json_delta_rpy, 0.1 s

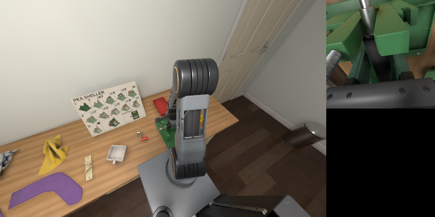R 328 -105 95, 0 0 -100, 100 -2 0, 42. Base. Camera 7 131 756, 56 -29 -78, -46 -89 0

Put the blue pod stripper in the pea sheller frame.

{"arm": {"position": {"x": 0.0, "y": 0.1, "z": 9.0}}}
